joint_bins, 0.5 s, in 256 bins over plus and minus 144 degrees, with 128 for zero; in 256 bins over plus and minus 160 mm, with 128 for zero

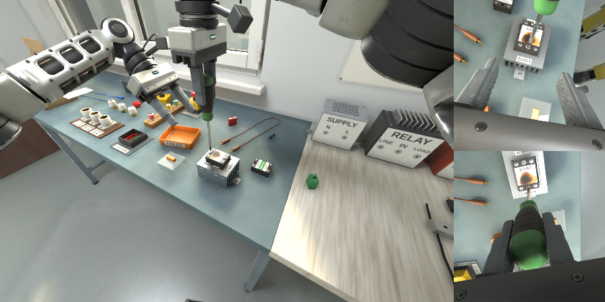R joints 114 -10 -90 50 -69 102 -7, 459 91 250, 0 0 -100, -94 35 0, 29. L joints 87 43 -71 72 124 -96 -74, 489 167 184, -23 -63 -74, -94 34 0, 64. Torso joints 378. Base. Head 6 42. Camera 123 9 398, 74 8 -67, 11 -99 0

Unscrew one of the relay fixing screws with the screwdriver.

131 127 123 127 133 126 182 44 128 128 128 128 128 128 128 148 128 128 128 128 128 128
